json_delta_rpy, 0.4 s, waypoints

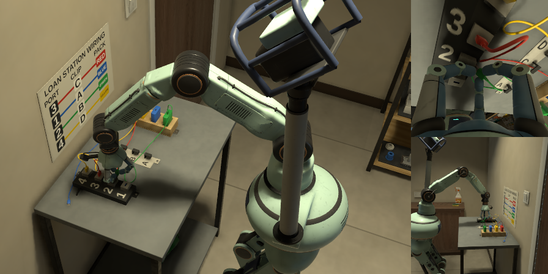R 523 126 42, -1 -15 -99, -1 -99 15, 15, tips 0 -16 132, 13 7 133, -15 7 133. Base. Camera -126 1169 1435, 22 -68 -70, -93 -36 5

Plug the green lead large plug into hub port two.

{"arm": {"position": {"x": 0.0, "y": 4.5, "z": 2.3}, "rotation": {"roll": -0.6, "pitch": -0.2, "yaw": 0.0}, "grip": 0.00, "thumb": {"thumb_x": 0.0, "thumb_y": -0.4, "thumb_z": -0.6}, "index": {"index_x": -3.9, "index_y": -1.2, "index_z": -2.3}, "middle": {"middle_x": 4.3, "middle_y": -1.1, "middle_z": -2.1}}, "base": {"forward": -0.8, "left": 0.2, "turn_left": 0.0}}
